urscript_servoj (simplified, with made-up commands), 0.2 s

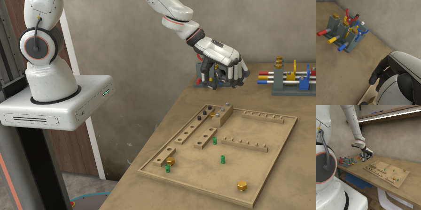R joints -23 19 123 -82 14 92, 593 202 76, 0 1 -100, 100 5 0, 28, tips 23 30 160, 24 97 157, 9 62 106, -14 57 94, -30 56 84. Torso joints 546. Base. Camera 798 -847 541, -36 83 -42, 93 34 -13
servoj([-0.4028, 0.3326, 2.1494, -1.4378, 0.2358, 1.6031])
rq_move(202)
set_thumb([0.023, 0.030, 0.160])
set_index([0.024, 0.097, 0.157])
set_middle([0.009, 0.062, 0.106])
set_ring([-0.014, 0.057, 0.094])
set_little([-0.030, 0.056, 0.084])
set_torso([0.546])
set_base([0.000, 0.000, 0.0000])

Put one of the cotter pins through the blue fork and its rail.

servoj([-0.3974, 0.3332, 2.1473, -1.4249, 0.2586, 1.5939])
rq_move(219)
set_thumb([0.024, 0.039, 0.155])
set_index([0.025, 0.093, 0.157])
set_middle([0.009, 0.062, 0.105])
set_little([-0.030, 0.055, 0.084])
